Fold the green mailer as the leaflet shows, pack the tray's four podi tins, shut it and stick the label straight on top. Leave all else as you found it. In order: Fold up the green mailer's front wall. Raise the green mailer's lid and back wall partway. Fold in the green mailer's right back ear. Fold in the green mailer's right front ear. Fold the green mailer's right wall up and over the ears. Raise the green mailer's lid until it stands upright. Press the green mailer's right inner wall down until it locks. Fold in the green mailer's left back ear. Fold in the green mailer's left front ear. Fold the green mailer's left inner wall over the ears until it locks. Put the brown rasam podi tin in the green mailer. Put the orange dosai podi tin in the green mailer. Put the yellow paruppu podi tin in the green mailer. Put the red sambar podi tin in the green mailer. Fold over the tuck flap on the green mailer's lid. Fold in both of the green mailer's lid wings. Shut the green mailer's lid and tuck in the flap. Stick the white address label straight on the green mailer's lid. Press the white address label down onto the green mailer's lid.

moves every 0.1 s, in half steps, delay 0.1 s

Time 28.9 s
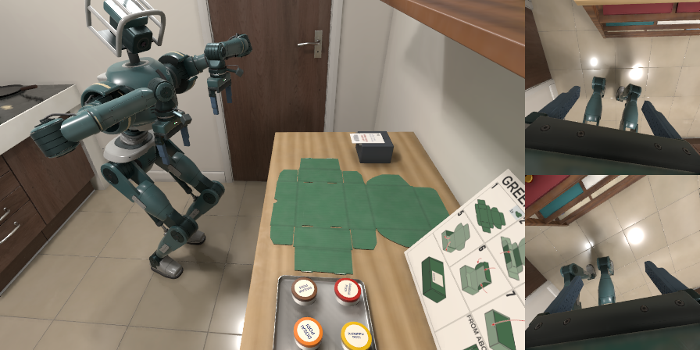C535 R419627471500600500464500407110e361584424 L452620546501600499464500407110e470576617

hold
R500494500 L500494500
R500480500e500482500 L500480500e500482500
R500466500e500464500 L500466500e500464500
R500458500e500454500 L500458500e500456500
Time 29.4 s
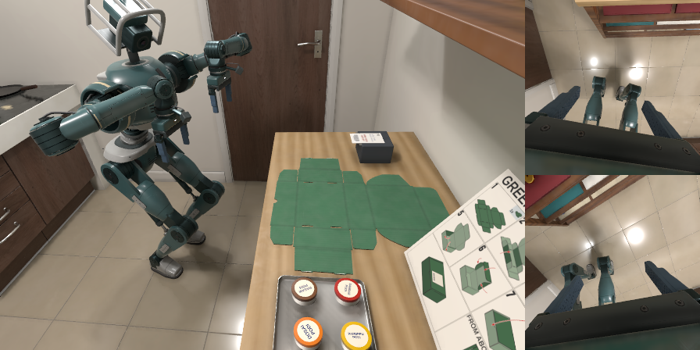C535 R419624471500600500464500407110e361582425 L452617546501600499464500407110e470575617

R500464500e500460500 L500464500e500462500
R500478500e500476500 L500478500e500476500
hold
hold
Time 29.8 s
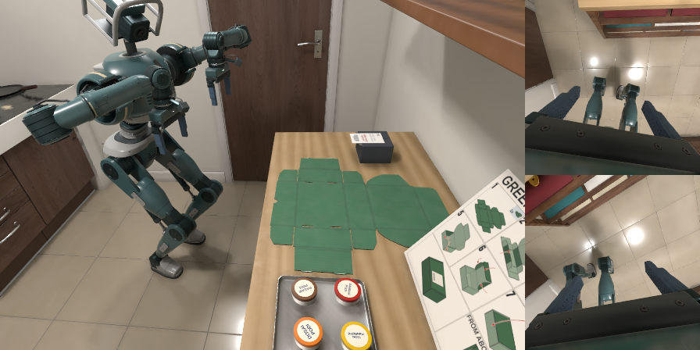C535 R419617471500600500464500407110e361574425 L452611546501600499464500407110e470567617

hold
hold
hold
B501498501
B503496502
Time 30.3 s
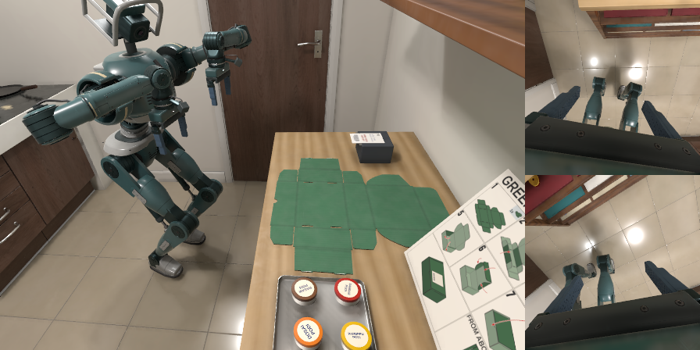C535 R419617471500600500464500407110e361574425 L452611546501600499464500407110e470567617

B505492503
B506489504
B508485506
B510482507
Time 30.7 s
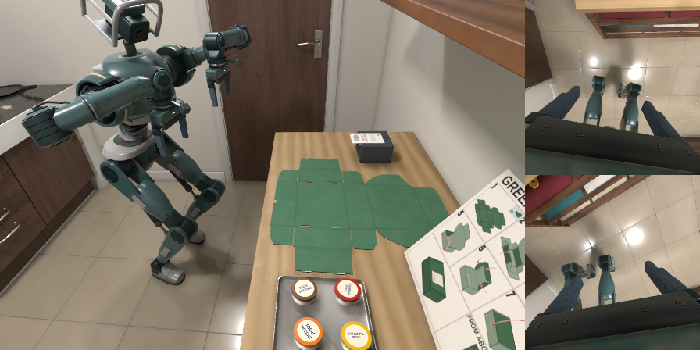C535 R421617467500600500465500406110e363574421 L453611542501600499465500406110e470567615

B513480508
B514477509
B515474510
B517471511
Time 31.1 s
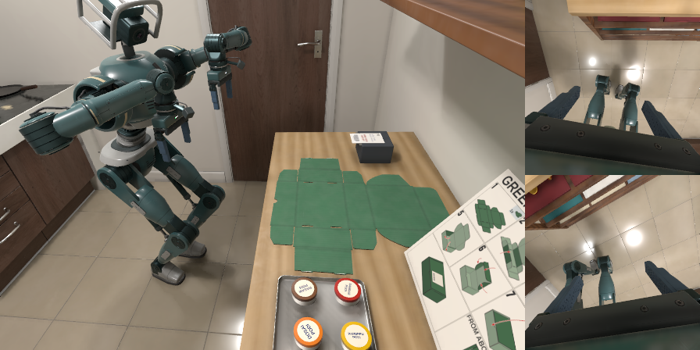C535 R425617458500600500468500405110e368574412 L455611534501600499468500405110e471567608

B518470512
B520468513
B521466514
B522464514
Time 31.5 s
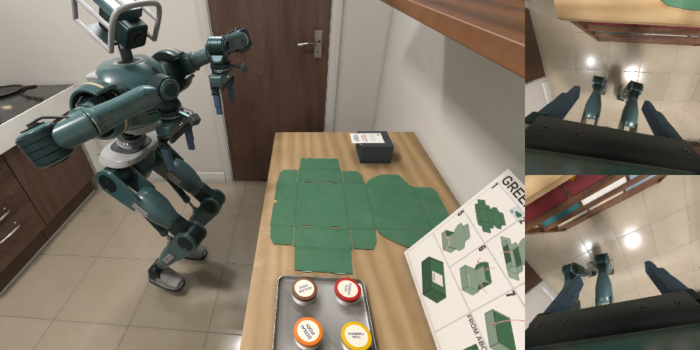C535 R431617445500600500471500404110e375574397 L458611522501600499471500404110e471567597

B522463515
B523461515
B524460516
B524460516
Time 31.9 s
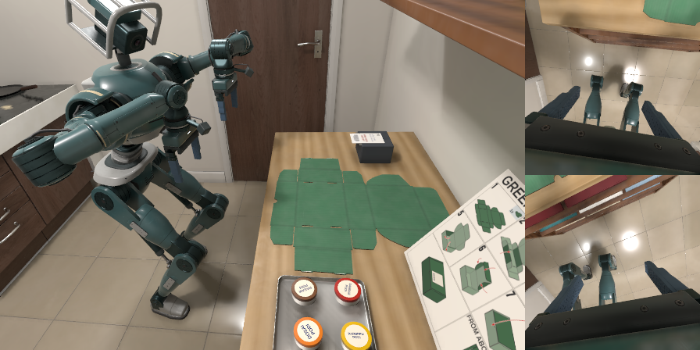C535 R440617430500600500475500403110e386574380 L463611508501600499475500403110e473567583

B524461516
B524461515
B524461515
B524460516
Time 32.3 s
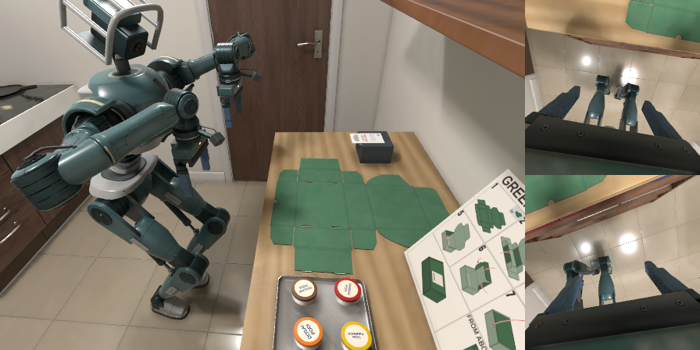C535 R449617414500600500480500402110e398574361 L469611494501600500480500402110e476567569

B523461516
B522463515
B521465514
B521466513
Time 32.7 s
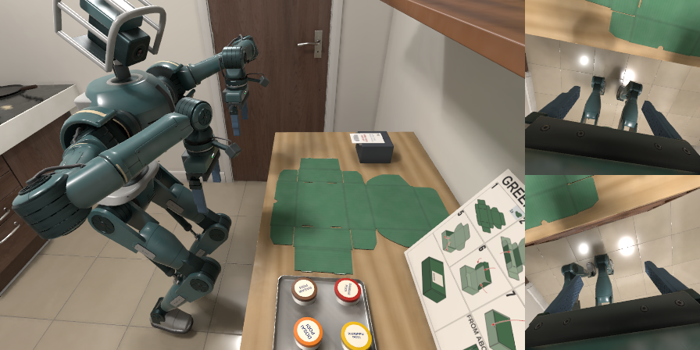C535 R459617400500600500484500401110e411574344 L476611480501600500485500401110e478567555

B520468513
B518469512
B516472511
B515474510
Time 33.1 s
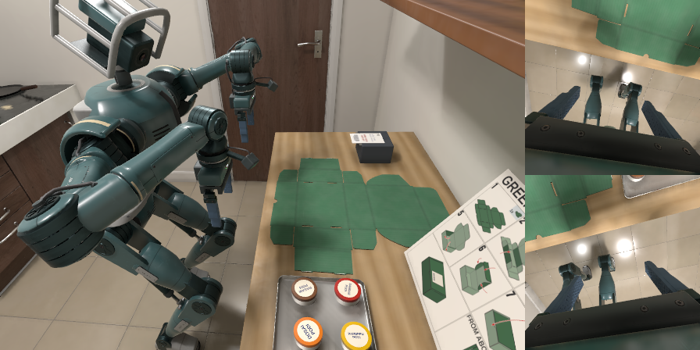C535 R468617388500600500488500401110e422574330 L482611468501600500488500401110e482567544

B514477509
B513480508
B511483507
B508486506
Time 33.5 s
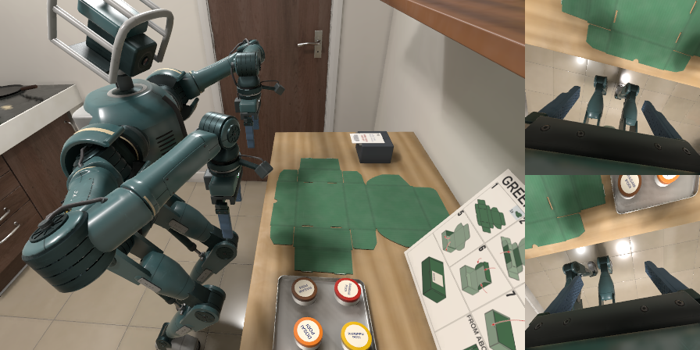C535 R475617379500600500491500400110e430574320 L486611460501600500491500400110e484567535

B506488505
B505492503
B503495502
hold
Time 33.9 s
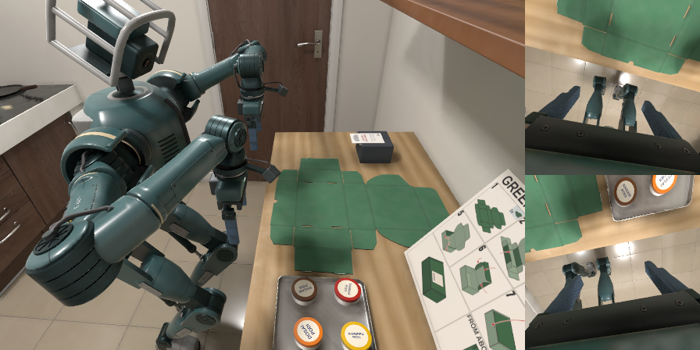C535 R478617376500600500492500400110e435574315 L488611457501600500492500400110e485567531

hold
hold
hold
hold
R505504497504522502500 L469494494481492522500
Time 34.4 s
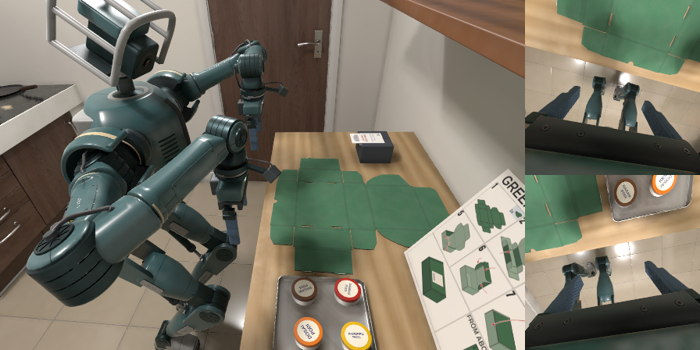C535 R478617376500600500492500400110e435574315 L488611457501600500492500400110e485567531

R509510496508544504500 L439486488462486545500
R512514497511554505500 L431472486455480555500
R513514498512556504500 L432458485453478558500
R513512501513558505500 L440442482452474561500
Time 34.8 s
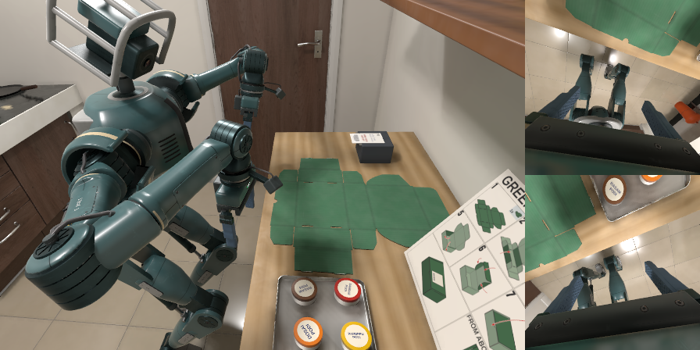C535 R479619375498600505467504406110e434576314 L478608455477595478504478403110e483574539

R513512505513558508500 L451428485454472560500e464544558
R517512510516560509500 L465414487453468563500e459540557
R517512515518562512500 L479402490455466566500e456538553
R516510520521564513500 L499392496456462568500e454536550
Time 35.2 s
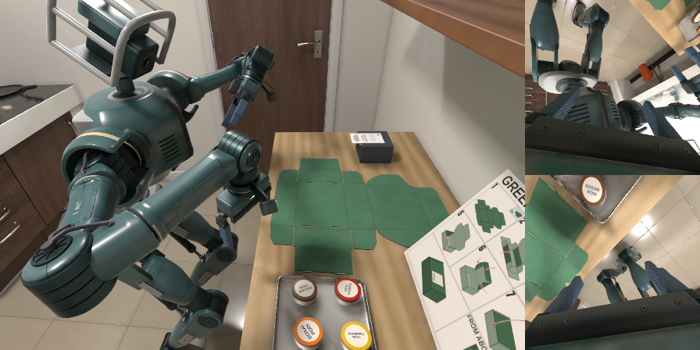C535 R483622376497599517430510429110e433578313 L467593451450563441538455419110e476584551

R518510527522564514500 L520386501456460571500e450530548
R521504534526566517500 L541382511458458574500
R522502540529564522500 L562384521460458577500
R524496549533564524500 L586394531461458579500
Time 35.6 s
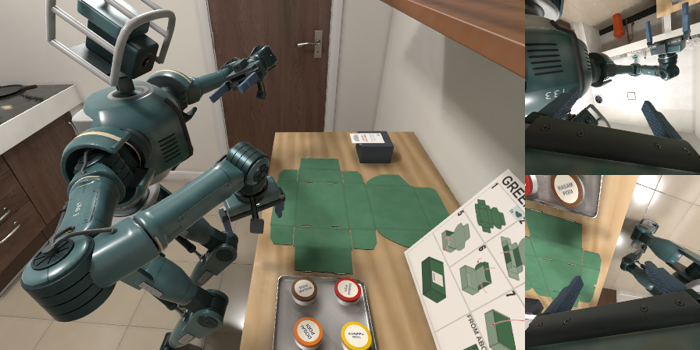C535 R487623382498594534405508471110e432579313 L471569452452514413579464451110e465590561

R526490557535564527500e511498505 L606404539464458582500
R529482565540564531500 L623418550464460587500
R531476568542564534500 L634438559465462588500
R532466577547562538500 L647460568467464590500e472508516
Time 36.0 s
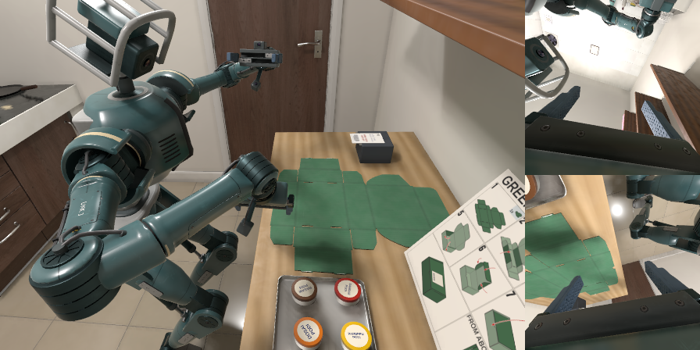C535 R492621394501582557402490517110e434580314 L491549460486469406598510482110e457594567

R535456580551558543500 L652482571468468592500e482502510
R537448584557556549500 L653510573467470594500e489506505
R540440581559556552500 L649534571467474594500e499508498
R542432580562552557500 L643560565467478594500e507508496
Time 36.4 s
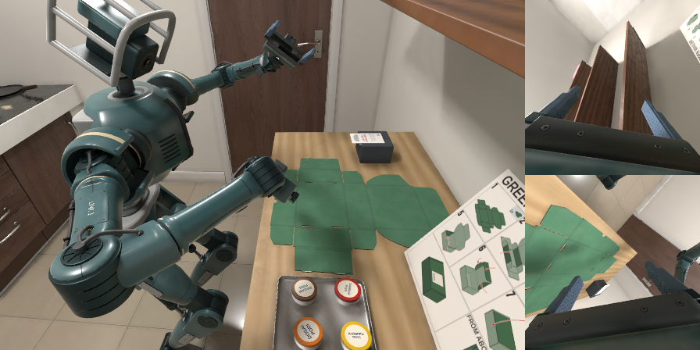C535 R499613410509558581427449545110e439581315 L523545475536455418573568495110e453595569

R544426576566548559500 L634578557467480594500
R547426567568546565500 L620596542467482594500
R549426559567542568500 L603606527468486592500e524482489
R551434550567540568500 L585616512470488588500e534490479
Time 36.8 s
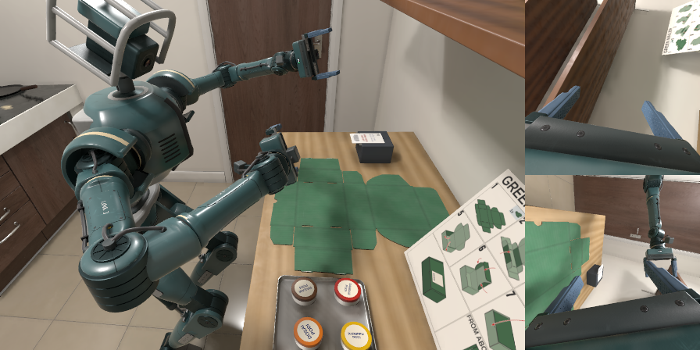C535 R509598426523523595475407529110e446584319 L551560488573476436515597480110e455594568

R552442542567538571500 L572622500473490586500
R551456533565536572500 L557624484475492582500
R549470527564534573500 L544620473479492579500
R546488522558532572500 L528612459483492574500
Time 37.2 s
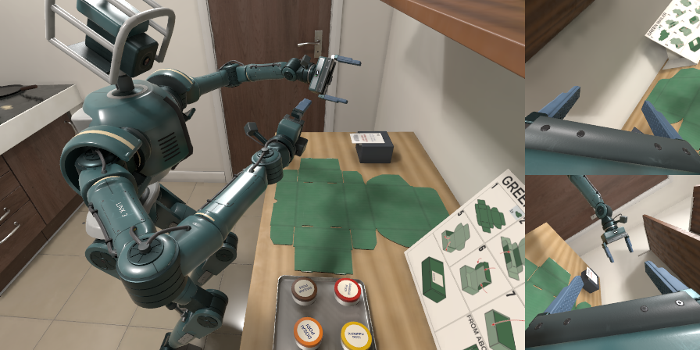C535 R520585436545495589529406481110e454591324 L566586488582513444459582459110e463593563

R541504518554530572500 L515604451486494569500e550496457
R533520517548528571500 L505596446491494566500e550496452
R524532515542528570500e530538540 L498584446495494561500e550498449
R513542515536528568500 L490576442499492556500
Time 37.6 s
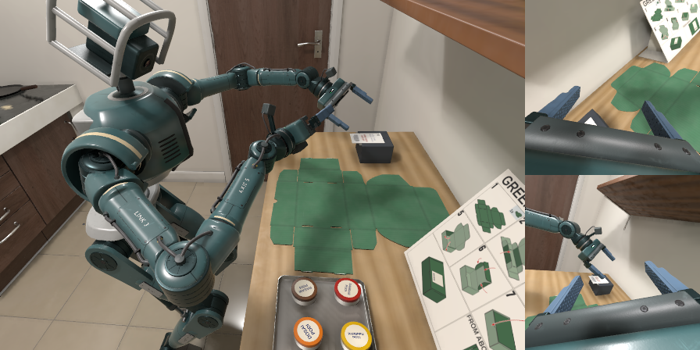C535 R528586440567494574561448440110e461604332 L571608479569547445427546449110e473593554

R502556518530526566500 L485570442501492552500
R491564518525524565500 L483560442505492547500
R479568519519522564500 L480552446509492545500
R462570518514522563500e524510539 L476544446513492542500
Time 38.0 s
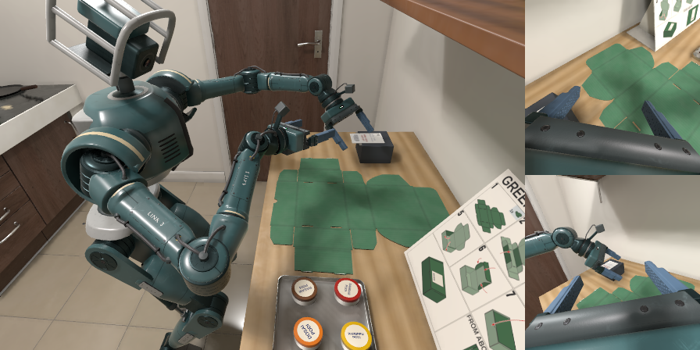C535 R529597444578515561562497422110e467611341 L568623467549570448419516444110e483593541

R449574517508522562500 L475538449516490538500
R440572514501520559500 L475528452517488532500
R431568512496516558500 L474522455520488530500
R421564508492514556500e520500537 L477514458522488526500
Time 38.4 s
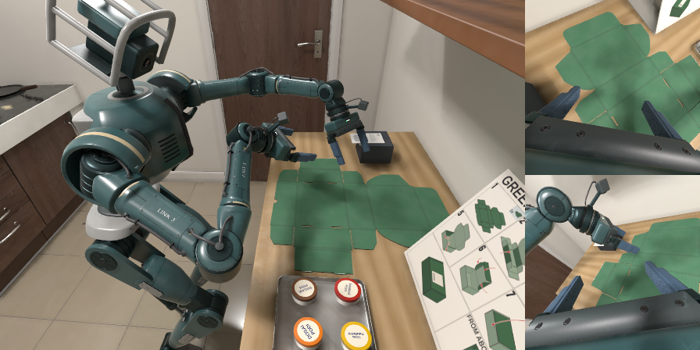C535 R519612448573546551543527414110e471614350 L563632456530586460421499439110e490590527

R415560502488514554500e520498537 L476508461524486522500
R410554498483512550500e520498540 L477502465527484518500
R413546496481508544500 L479496468524486515500
R443526495487504528500 L488496482516490509500
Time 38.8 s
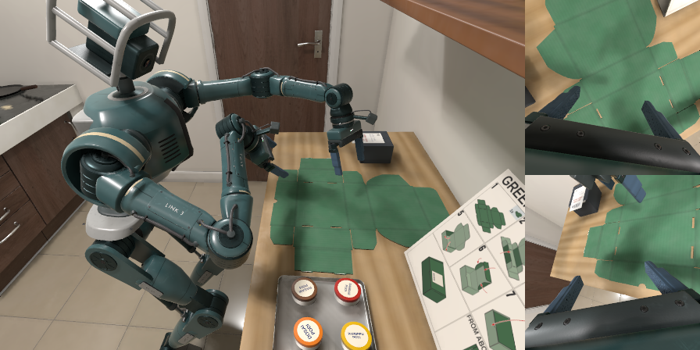C535 R501625449553575539522533408110e475614358 L558633447518596478429498430110e494586511

R479508497 L497500495507496503500
hold
hold
hold
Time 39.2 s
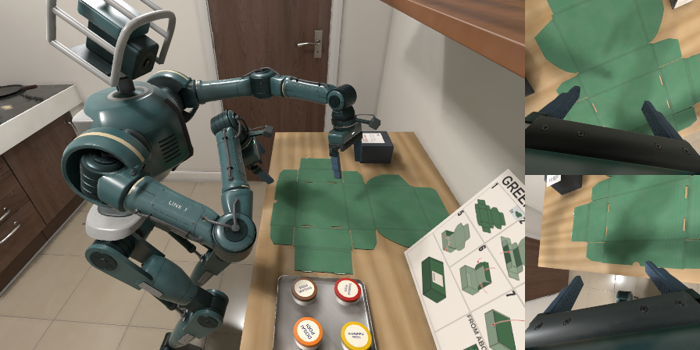C535 R494629448544583534517530406110e477614361 L556633445515598486432500427110e495584505

hold
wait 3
R494520506502500496486 L503544505500500500494e499512506
R486538512504500492472 L509586511500500500490
R483546514506500491500 L512604514
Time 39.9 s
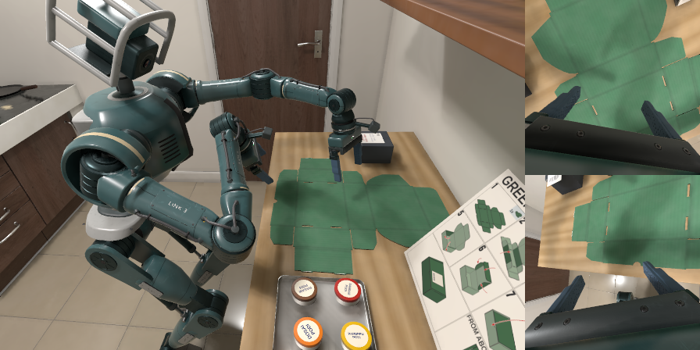C535 R493631449546582535517530406099e476615361 L557639446515598486432500427104e495585505

R485544513506500491473 L509592511
R485544513506500491500 L503570505
R485544513506500491476 L501544502
R483544514506502491500 L500528500
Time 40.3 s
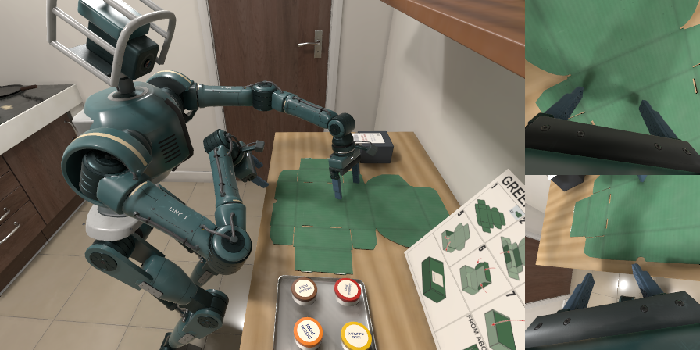C535 R490641451551577538519533408064e473623360 L558656448515598486432500427100e494595505

R483544514504502492480 L500520500
R484544516504500492500e484524501 L500514500
R486544514506500491481
R485544513506500491500
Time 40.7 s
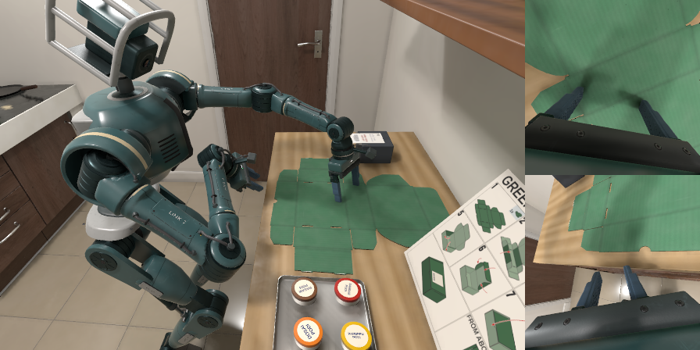C535 R486650455556572541521535409035e469629361 L559658448516598487432501427100e494596504

R485546513504500492480
R488548511504500492500
R492548510504500492483
R501550504503500493500e480518492
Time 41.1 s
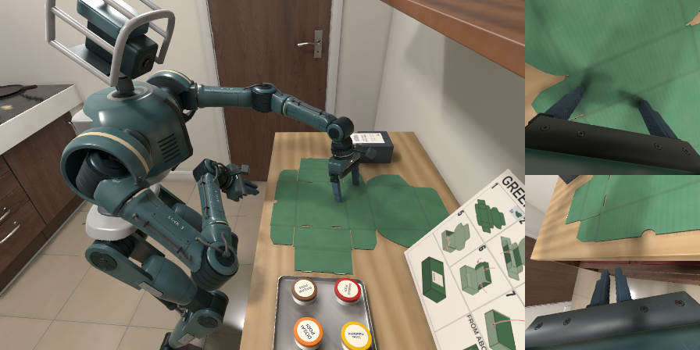C535 R483660457561567543523537410007e464636361 L559658448516598487432501427100e494596504

R508548502502500496500e485510488
R509530499e492504491
R503512498
R502502499500500500500
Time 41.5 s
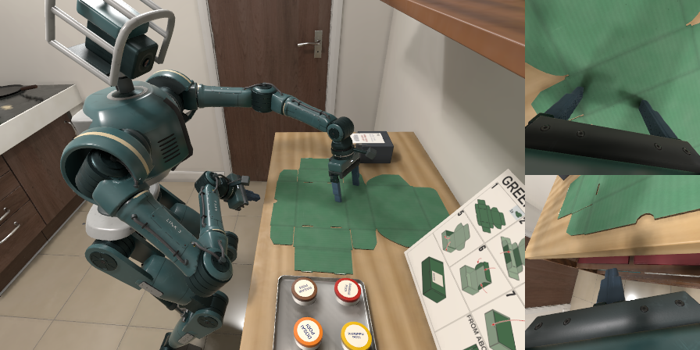C535 R484668457562564544524538411000e460639359 L559658448516598487432501427100e494596504

hold
L498514501
L489514505501502504500
L477516513502500506500
L458518523505500511500
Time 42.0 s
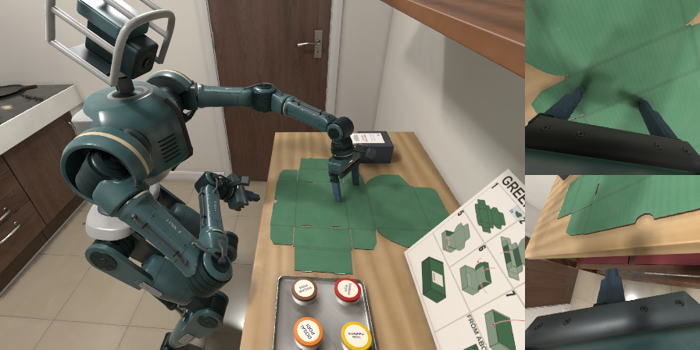C535 R484668457563564544524538411000e460639359 L558658448516598487431501427100e494596505

L446520534509498513500
L440522536511498517500
L438522537511498517500
L436522538511498517500
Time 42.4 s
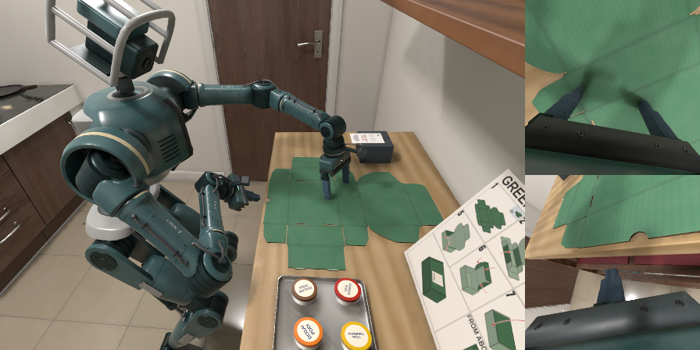C535 R484668457563564544524538411000e460639359 L550658453511599492432502427100e494595512

L437522540511498517500
L447520533510500515500
L459520525506498513500
L474520515504498509500
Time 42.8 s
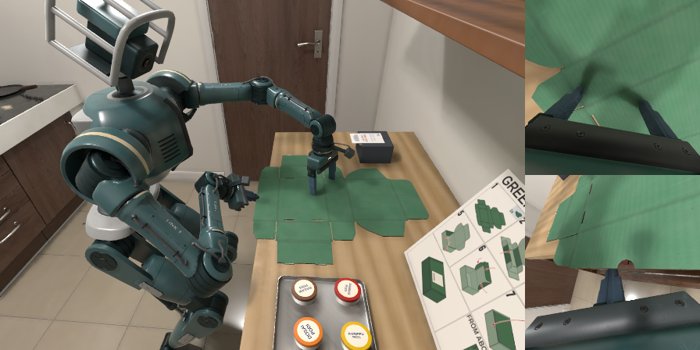C535 R484668457563564544524538411000e460639359 L539658459504600498432501427100e492595519

L485520510
hold
hold
R504480492499498503500
